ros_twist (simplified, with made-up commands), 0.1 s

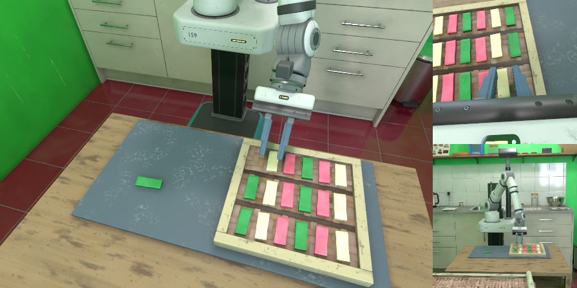R 589 295 839, 70 0 -71, 0 -100 0, 24. Camera 955 308 1242, -64 -23 -73, -31 95 -2

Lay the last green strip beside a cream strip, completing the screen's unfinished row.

twist: {linear: {x: 0.054, y: -0.102, z: 0.029}, angular: {x: 0.00, y: 0.00, z: -0.66}}
gripper: {position: 0.033}
